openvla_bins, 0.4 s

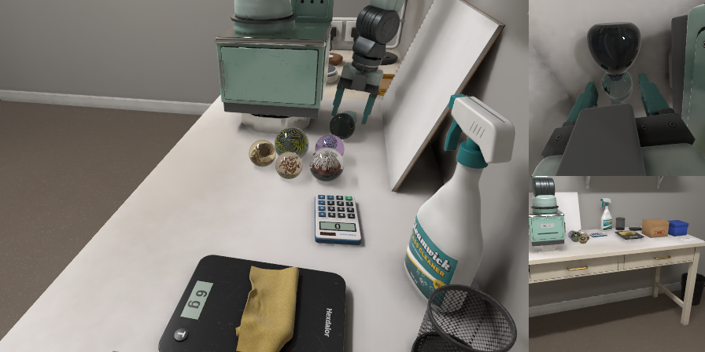R 223 -161 948, -16 83 53, -93 -30 19, 68. Camera 425, -2 -84 -54

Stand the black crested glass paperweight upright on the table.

126 140 135 128 128 128 185
